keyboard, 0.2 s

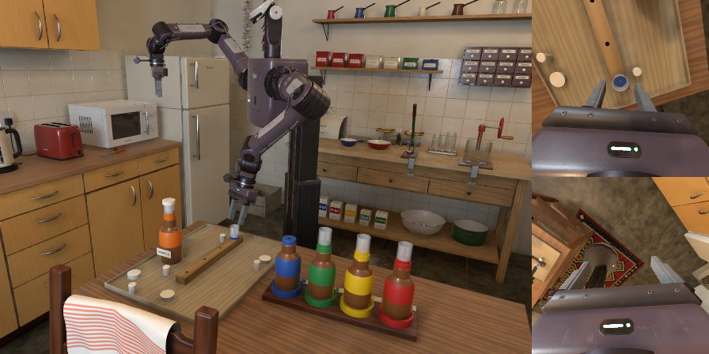R -495 151 1777, 0 100 0, -33 0 94, 110. L -93 541 1242, -23 96 -18, -62 0 78, 51. Base. Camera 646, 1 29 96, 100 -3 0

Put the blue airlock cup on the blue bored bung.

L> a4 f11 s4
